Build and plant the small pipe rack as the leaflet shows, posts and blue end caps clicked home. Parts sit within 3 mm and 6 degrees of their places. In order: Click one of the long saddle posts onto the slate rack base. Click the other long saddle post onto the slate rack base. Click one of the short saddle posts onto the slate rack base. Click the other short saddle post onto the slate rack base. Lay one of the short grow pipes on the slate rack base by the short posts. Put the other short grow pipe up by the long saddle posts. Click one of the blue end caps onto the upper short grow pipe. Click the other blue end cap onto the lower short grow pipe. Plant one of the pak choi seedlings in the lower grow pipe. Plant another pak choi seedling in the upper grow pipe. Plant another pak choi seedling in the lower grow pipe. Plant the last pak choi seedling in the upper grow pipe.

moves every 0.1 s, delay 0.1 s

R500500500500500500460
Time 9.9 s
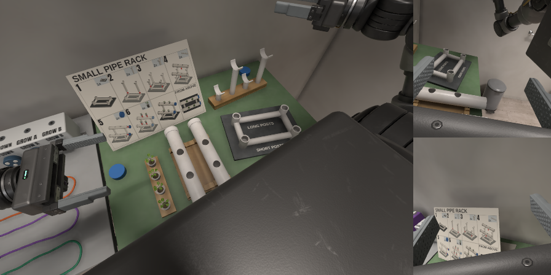C559 R548553381413507548549512586110e626597315 L454583288593507535536496407110e373610211 E467559

R498504503499501499460
R494510509497503496460
R490520516495505493460
R487531520493507489472
R485540521491509487500
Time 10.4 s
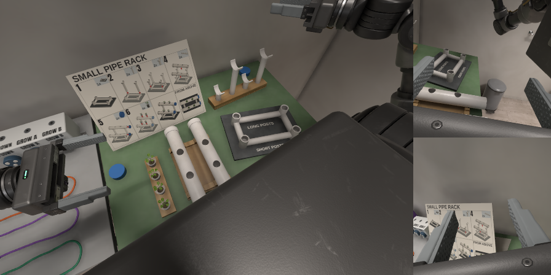C559 R545559385416515552553513584054e626595316 L454583288593507535536496407110e373610211 E467559

R485546519490510486500
R486549517490510487500
R487551515490510486500
R489552514489510486500
R491553513489510486500
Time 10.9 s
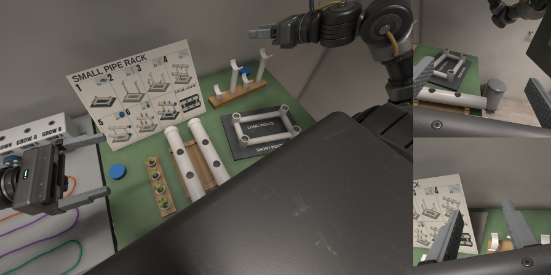C559 R538582394432542559569511571048e628586322 L454583288593507535536496407110e373610211 E467559

R493552513490510487500
R495550512491510487500e489475526
R497549512491510487500e479494528
R498548511490509487500e470515528
R497543510491508488500
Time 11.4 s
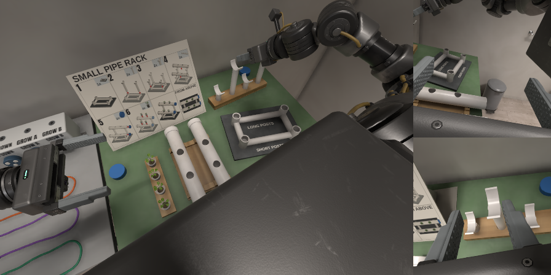C559 R535607401454565560582505557048e624575334 L454583288593507535536496407110e373610211 E467559

R498534507493506491500
R499521504496504494500e483506512
R500510501
hold
hold
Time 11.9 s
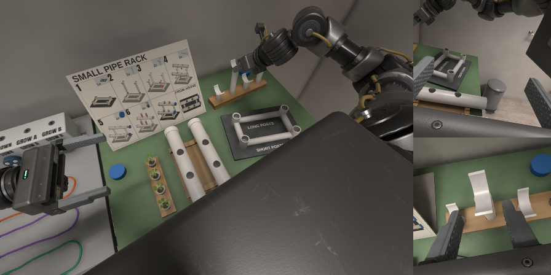C559 R534620403467575557586500550048e613581342 L454583288593507535536496407110e373610211 E467559

hold
R498507505
R496515510
R493522515
R492524517500501499500
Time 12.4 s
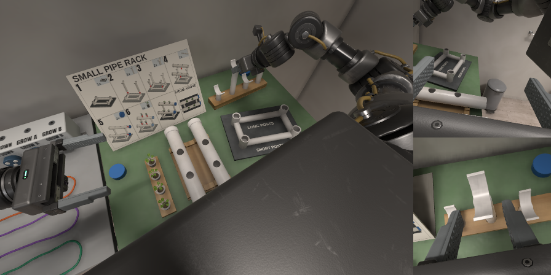C559 R533623406466575557586500551048e612583342 L454583288593507535536496407110e373610211 E467559

R492520515
R494514510500500500500
R497506505
hold
R500499500
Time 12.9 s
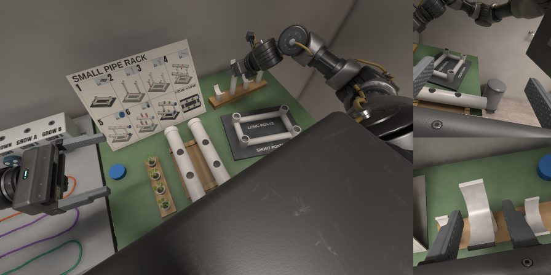C559 R530631411467575557586500550048e607590342 L454583288593507535536496407110e373610211 E467559

R500500500500500500460
R500500500500500500460
R500500500500500500460
R500500500500500500462
hold
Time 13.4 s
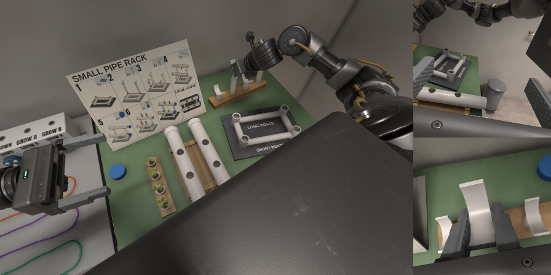C559 R530631411467575557586500550024e607590342 L454583288593507535536495407110e373610211 E467559

hold
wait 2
R500490500
R500480500
R500472500
R501472498e500482509
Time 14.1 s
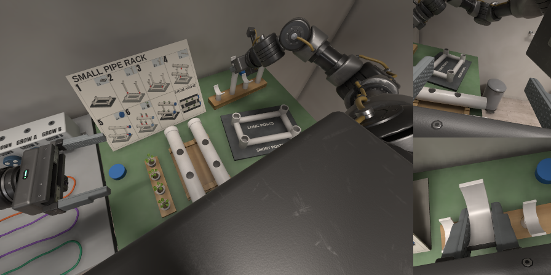C559 R530626411467575557586500550023e606588343 L454583288593507535536495407110e373610211 E467559

R510474494500502500500e510475504
R521478489500504500500e523467497
R531484483500505500500e534462488
R539486479500506500500
R544489476500507500500
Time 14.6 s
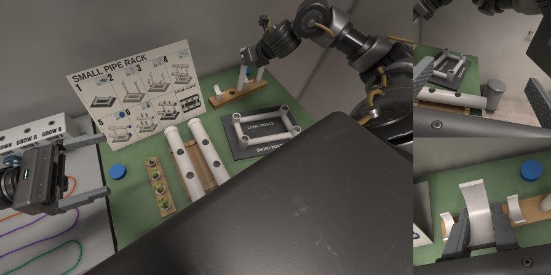C559 R539615406470575559589500545023e614575343 L454583288593507535536495407110e373610211 E467559

R547490474499508500500
R548490472499507500500
R549491472500507500500e525402464
R548493472500507500500e512410465
R549495473500508500500e507431464
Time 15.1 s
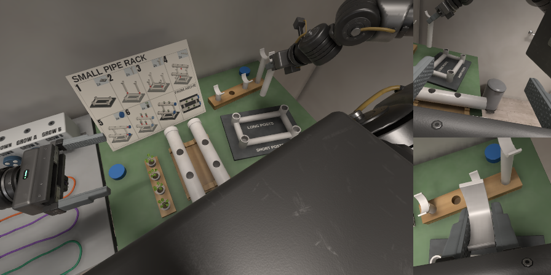C559 R562611394478575562594500534023e631541329 L454583288593507535536496407110e373610211 E467559

R546498475500508500500
R542503478500507500500
R530510484
R517513491500502500500
R507510496
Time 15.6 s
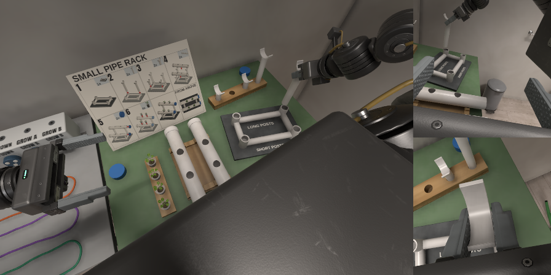C559 R582612383484575564597500524023e634518314 L454583288593507535536496407110e373610212 E467559

hold
hold
hold
hold
R500505499500501500500
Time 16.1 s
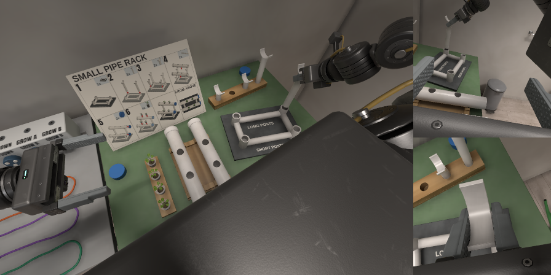C559 R583614382485575564597500523023e635519313 L454583288593507535536496407110e373610211 E467559

R500511499
R499514499500501500500
R499513499
R500512500
R500510500
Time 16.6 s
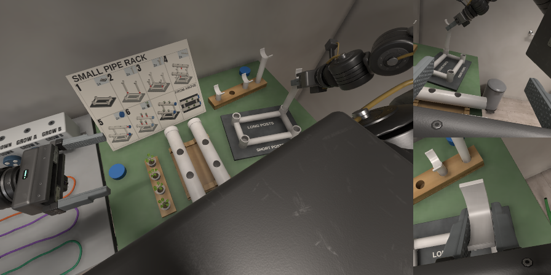C559 R583619382486575564598500522023e635522315 L454583288593507535536496407110e373610211 E467559

R500505500
hold
hold
hold
R500505500
R500511500
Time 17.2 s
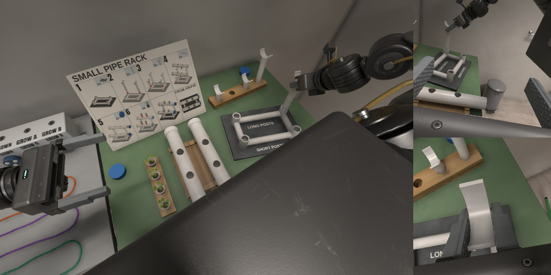C559 R583621382486575564598500522023e636524316 L454583288593507535536496407110e373610211 E467559

R500515500
R500519500
R501519500
hold
hold
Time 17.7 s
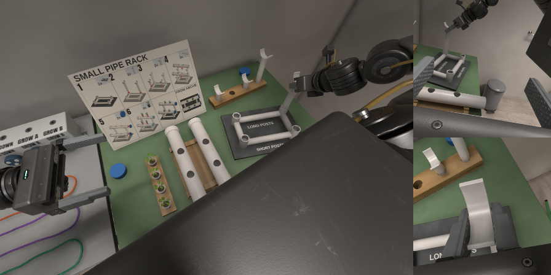C558 R583622383486573567598500521023e636526319 L454583288593507535536496407110e374610213 E467559

hold
hold
R501514501
R501508501
R501503501
R500498500
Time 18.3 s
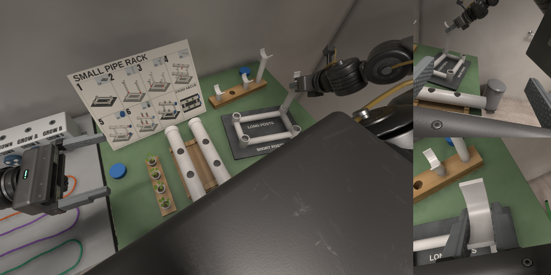C558 R583622383486573567598500521023e636526317 L454583288593507535536496407110e374610212 E467559

R500497500
hold
hold
R500497500499500500525
hold
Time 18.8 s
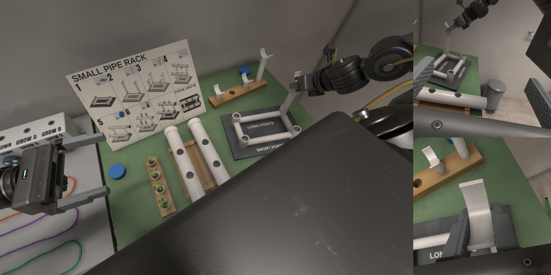C559 R583622382486575565598500522023e636525316 L454583288593507535536496407110e373610211 E467559

hold
hold
R500500499
hold
hold
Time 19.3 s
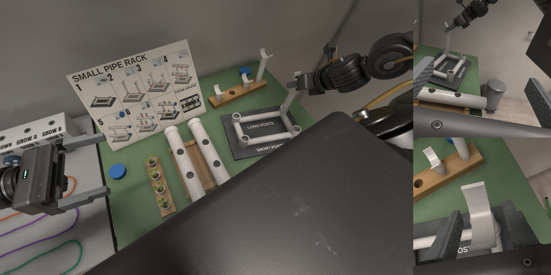C559 R583621382486575564598500522048e636524316 L454583288593507535536496407110e373610211 E467559

hold
hold
R501494494
R502486488
R504478481
R505474477
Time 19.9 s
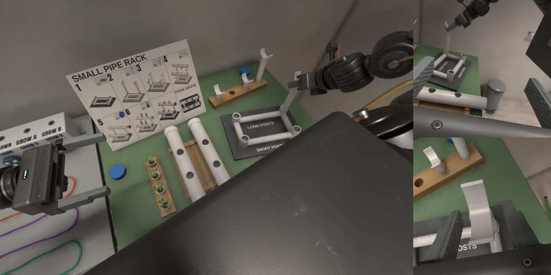C559 R583619380486575564598500521048e635521314 L454583288593507535536495407110e373610211 E467559

R504476479
R502482484
R501491492
hold
R501500501
